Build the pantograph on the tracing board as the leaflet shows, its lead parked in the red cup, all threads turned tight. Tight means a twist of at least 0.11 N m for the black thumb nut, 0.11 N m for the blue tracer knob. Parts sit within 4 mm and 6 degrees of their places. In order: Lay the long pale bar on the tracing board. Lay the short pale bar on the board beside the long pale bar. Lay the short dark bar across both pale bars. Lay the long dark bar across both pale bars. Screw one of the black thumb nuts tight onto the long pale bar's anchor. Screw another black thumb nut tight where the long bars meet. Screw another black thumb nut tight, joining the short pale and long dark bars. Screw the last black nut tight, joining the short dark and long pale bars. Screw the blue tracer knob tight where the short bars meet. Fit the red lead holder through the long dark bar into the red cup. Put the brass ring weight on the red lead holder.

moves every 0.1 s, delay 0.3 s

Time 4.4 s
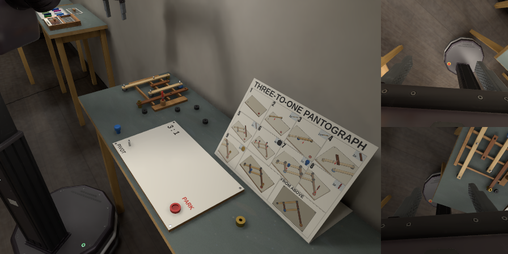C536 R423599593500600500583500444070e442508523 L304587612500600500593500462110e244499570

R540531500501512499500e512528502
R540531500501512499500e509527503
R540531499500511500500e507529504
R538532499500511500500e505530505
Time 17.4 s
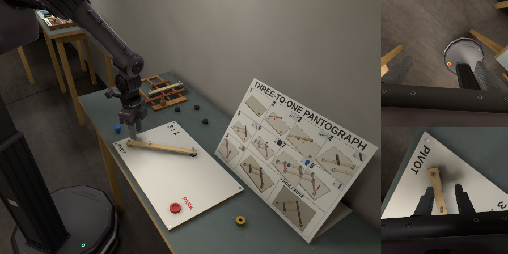C536 R452658464500600501539499592036e433532419 L304587612500600500593500462110e245499571

R513496548500531500500e532517530
R512496548500531500500e531514536
R512497549500530500500
R513497549500530500500
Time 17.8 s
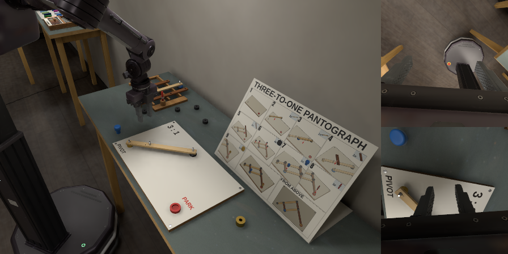C536 R458655485500600500574500567036e445541429 L304588612500600500593500462110e245499570

R512498549500530500500
R512497549500530500500
R512497549500530500500
R512497549500531500500
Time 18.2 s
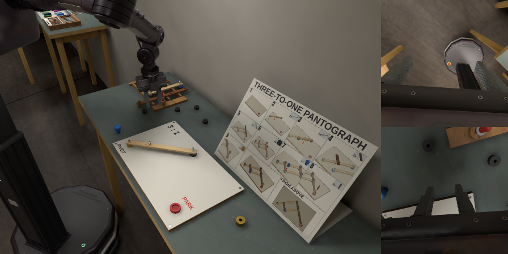C536 R464654507500600500596500527036e458543448 L304587612500600500593500462110e245499570

R512497548500531500500
R513497548500530500500e507500552
R513497549500530500500e503499553
R513497549501530499500e500503551
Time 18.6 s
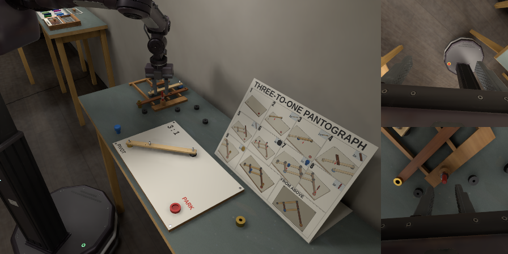C536 R470653529500600499598500481036e464544470 L304587612500600500593500462110e245499570

R512500548501530499500e496507550
R512502547500529500500e490509549
R510505539500524500500e489512546
R507507529500518499500e489513537
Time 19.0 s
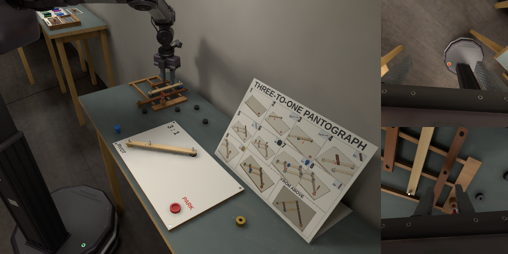C536 R476653551500600500580500440036e464545491 L304588612500600500593500462110e245499570

R504508516501511499500e492510523
R502509507501506500500
R500507500
R499504499
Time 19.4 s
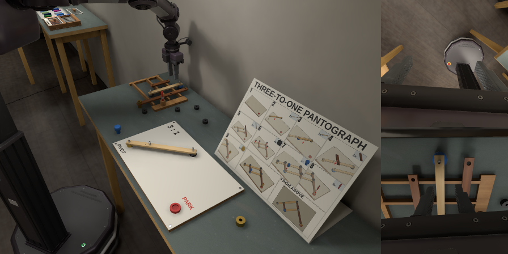C536 R480656567500600499556500417036e460549506 L304588613500600500593500462110e244499570

R500502499
hold
hold
hold
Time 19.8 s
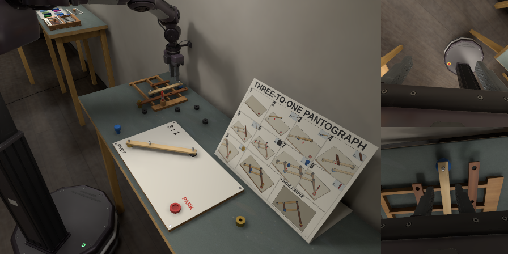C536 R481659568499600500553500415036e459551507 L304587612500600500593500462110e244499570

hold
hold
R499498498
R499498498
hold
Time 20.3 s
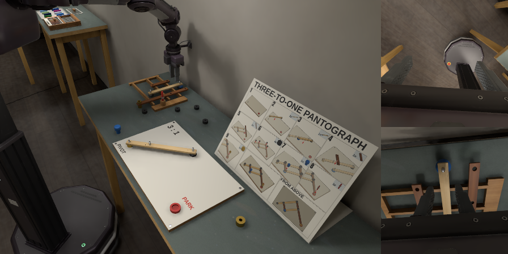C536 R481659568499600500553500415036e459551507 L304587612500600500593500462110e244499570

hold
R499505499
R499511499
R500517500500500499500
R500520500
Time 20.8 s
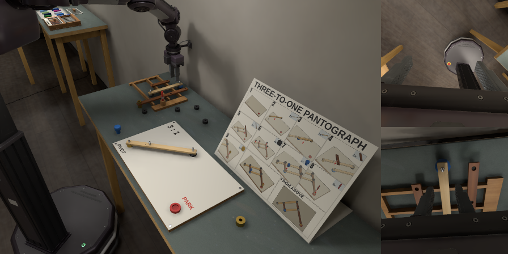C536 R481659568499600500553500415036e459551507 L304587612500600500593500462110e244499570

R499517499
R499511499
R499506499
R499503499
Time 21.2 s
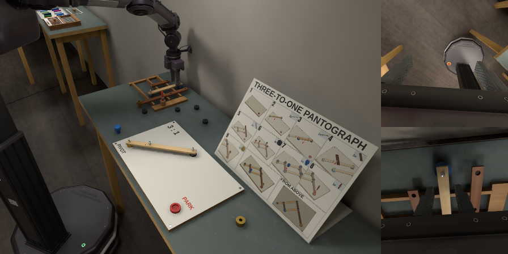C536 R481668568500600500553500415036e457556510 L304587613500600500593500462110e244499570

hold
hold
R499499499500500500464
hold
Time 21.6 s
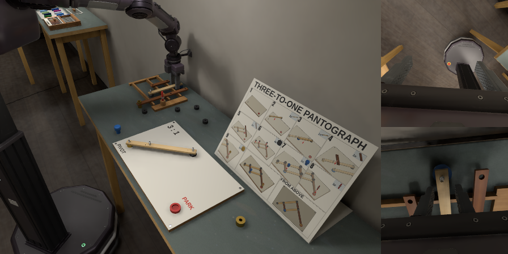C536 R481670568500600500553500415036e456557511 L304587612500600500593500462110e244499570

hold
hold
hold
hold
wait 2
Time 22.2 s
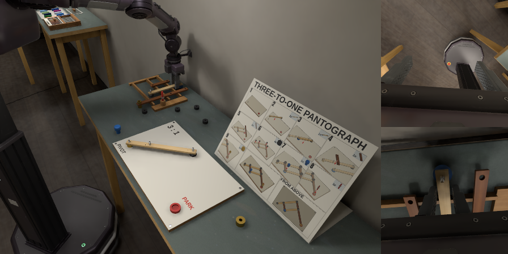C536 R481670568500600500553500415019e456557511 L304587612500600500593500462110e244499570

R499488499
R498476498
R498466493500497500500
R498461485500493500500e512476480
R497463470500486500500e514475467
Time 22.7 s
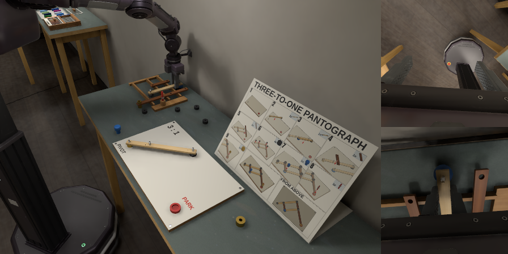C536 R481667568500600500553500415019e458555509 L304588613500600500593500462110e244499570

R494470457500480500500e513478456
R493479449500476500500e509486449
R493487445499474500500e505493450
R493493444499473500500
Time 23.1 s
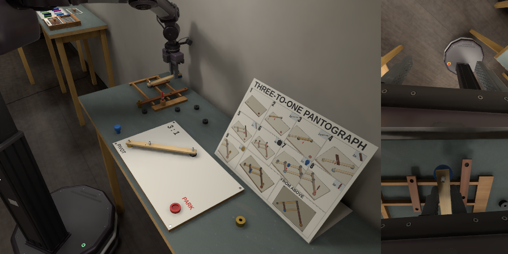C536 R480651559501600500566500425019e464544493 L304588613500600500593500462110e244499570

R492497445499473501500
R492499445500473501500
R493499445500472500500
R493499444500472500500
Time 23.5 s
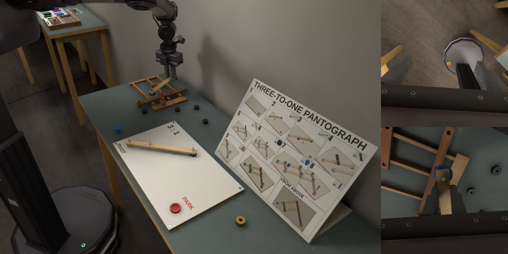C536 R477646532501600500592499461019e464542468 L304587612500600500593500462110e245499570

R493500444499473500500e478505452
R493500444499473500500e474505453
R492500445500472500500e470502455
R492500445500472500500e468497459
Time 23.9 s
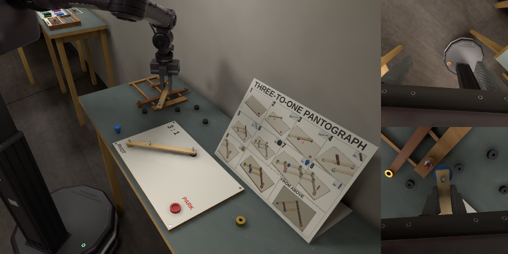C536 R475646511500600500600500496019e456544444 L304587612500600500593500462110e245499570

R493499445500472499500e467492465
R493499445500472499500e465489468
R493499445500473500500e467488473
R492500444499473500500e467485477
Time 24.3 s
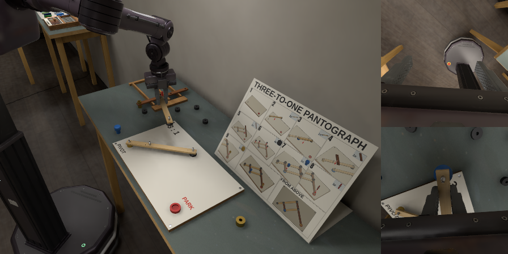C536 R472647487500600501593500537019e441543425 L304587612500600500593500462110e245499570

R493501444499472500500e470483482
R493504445500472500500e474482487
R493508446500473499500
R493514448500474499500e493476500
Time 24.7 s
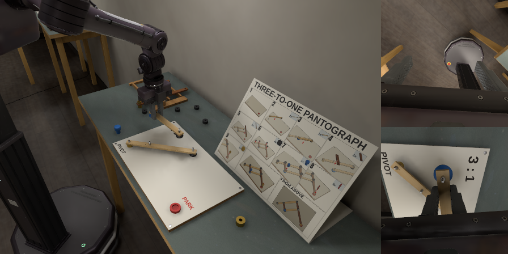C536 R469647460500600500566500575019e426536415 L304587612500600500593500462110e245499570

R494520452500476500500e508475508
R495525465500482500500e514489509
R497526479500489499500e513506506
R499521490e511511504
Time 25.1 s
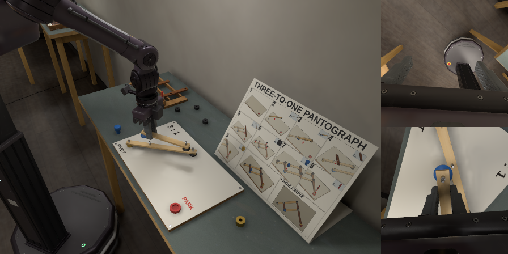C536 R466652439500600500536500593019e423527414 L304587612500600500593500462110e245499571

R499515496499499500500e507510502
R498509499
R498505500
hold
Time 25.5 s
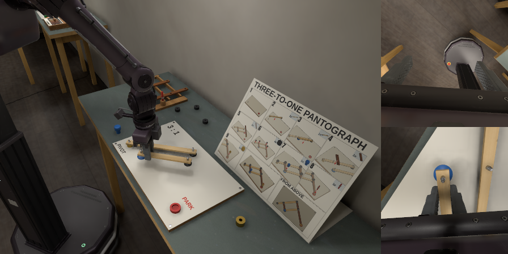C536 R466662431500600500523500597019e427530416 L304587612500600500593500462110e245499571

hold
hold
hold
hold
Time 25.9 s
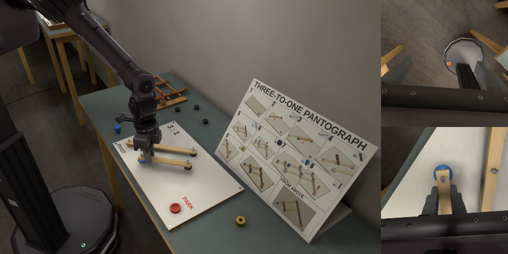C536 R465665431500600500523500597019e428531417 L304587612500600500593500462110e245499570

R498500500501499500500
hold
hold
R499499500
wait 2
R499502500
R499505500
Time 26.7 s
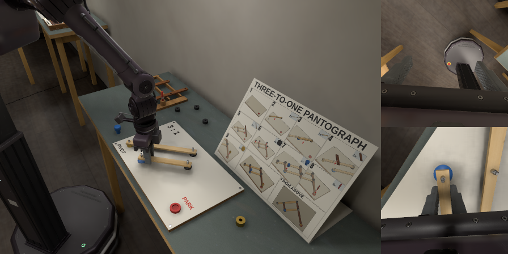C536 R465665431500600500522500598019e428531417 L304587612500600500593500462110e245499571

R499506500
R499505499499500499500
R499504499
R499502500
R499501500
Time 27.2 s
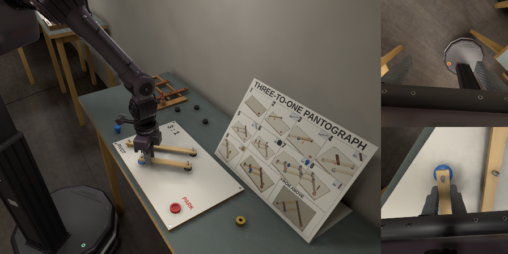C536 R465667432500600500522500598019e429533417 L304587612500600500593500462110e245499571

hold
hold
R499500499500500500517
hold
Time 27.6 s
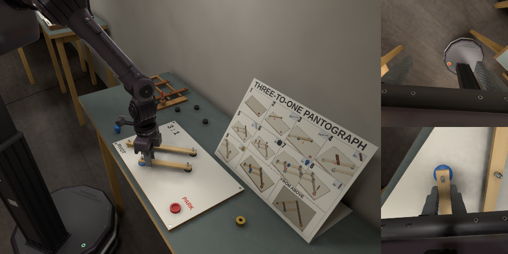C536 R465668432500600500522500598019e430533417 L304587612500600500593500462110e245499571

hold
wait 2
R499499500
hold
hold
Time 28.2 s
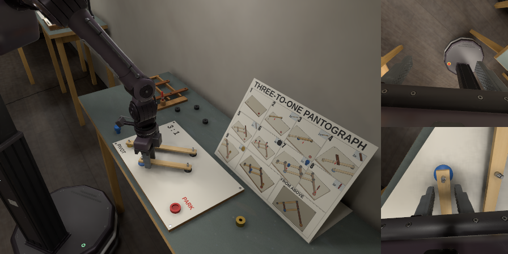C536 R465668432500600500522500598036e430534417 L304587612500600500593500462110e245499570

hold
R499489500
R498479502
R496476514500498500500
R494478529500496500500e495489499
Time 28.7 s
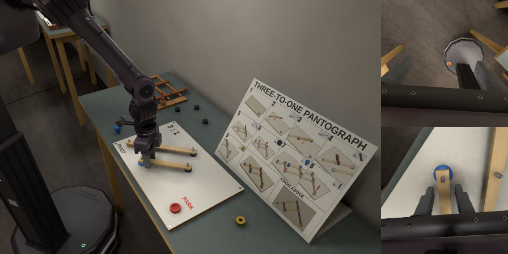C536 R465665432501600500522500598036e429532417 L304587612500600500593500462110e245499570

R491483541500494500500e500495501
R490488548500492500500e508500505
R490492551500492500500e514504508
R490495551501492500500e519507512
